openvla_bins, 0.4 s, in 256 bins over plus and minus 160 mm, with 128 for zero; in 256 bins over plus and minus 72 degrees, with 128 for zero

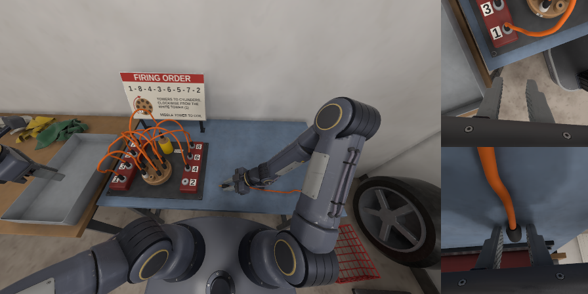R 28 189 717, -71 39 58, -6 80 -60, 28. L -486 79 430, 10 44 89, 88 37 -28, 28. Base. Head 3 53. Camera 701, 0 -60 -80

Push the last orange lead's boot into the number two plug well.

128 128 128 128 128 128 1 128 128 128 128 128 128 65 128 128 128 128 128
